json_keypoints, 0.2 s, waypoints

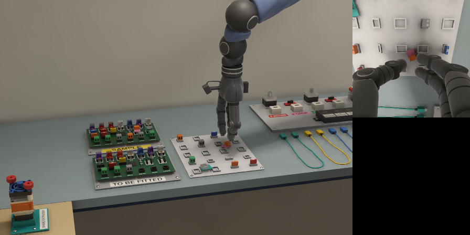R 707 -208 55, 1 0 -100, 65 -76 1, 16, tips 0 -20 177, 15 19 178, -15 18 178. Base. Camera 6 1234 774, 48 -78 -39, -85 -52 -1
{"arm": {"points": [705.4, -208.1, 175.0, 695.1, -194.8, 54.8, 718.9, -222.2, 55.2], "thumb": [0.0, -20.2, 176.6], "index": [15.2, 18.9, 178.2], "middle": [-15.2, 18.4, 177.9]}, "base": [0.0, 0.0, 0.000]}

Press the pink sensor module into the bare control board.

{"arm": {"points": [705.1, -208.6, 175.1, 694.9, -195.3, 54.9, 718.4, -222.6, 55.3], "thumb": [0.0, -20.3, 176.6], "index": [15.2, 18.7, 178.3], "middle": [-15.2, 18.5, 177.9]}, "base": [0.1, 0.0, 0.000]}
